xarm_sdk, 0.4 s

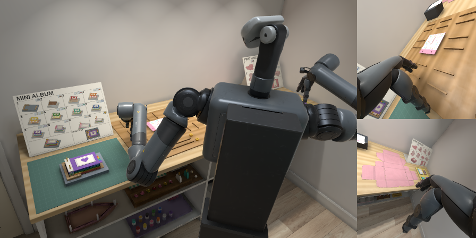R 538 -282 338, 0 0 -100, 100 0 0, 96, tips 17 -13 122, 29 106 123, 6 107 125, -18 107 121. L 330 533 74, 0 0 -100, -97 -24 0, 96, tips 17 12 122, 29 -105 124, 6 -106 125, -13 -40 66. Base. Camera -700 115 847, 84 15 -52, 21 -97 7
right.set_servo_cartesian([537.8, -282.0, 338.3, -180.0, 0.0, 90.0])
right.set_gripper_position(850)
right.move_thumb(16.8, -12.7, 121.9)
right.move_index(29.1, 106.0, 123.5)
right.move_middle(5.6, 107.0, 124.6)
right.move_ring(-18.0, 106.8, 121.1)
left.set_servo_cartesian([330.4, 532.8, 73.5, -179.9, -0.1, -75.9])
left.set_gripper_position(850)
left.move_thumb(16.7, 12.1, 122.1)
left.move_index(29.0, -105.2, 123.7)
left.move_middle(5.6, -106.1, 124.7)
left.move_ring(-13.1, -40.1, 66.5)
base.move(0.0, 0.0, 0.0)

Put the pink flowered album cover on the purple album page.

right.set_servo_cartesian([538.0, -281.9, 338.2, -180.0, -0.1, 90.0])
left.set_servo_cartesian([420.5, 490.7, 64.1, -179.8, 0.0, -63.2])
left.move_thumb(16.7, 11.8, 121.8)
left.move_index(28.9, -105.5, 124.0)
left.move_ring(-13.1, -40.1, 66.6)
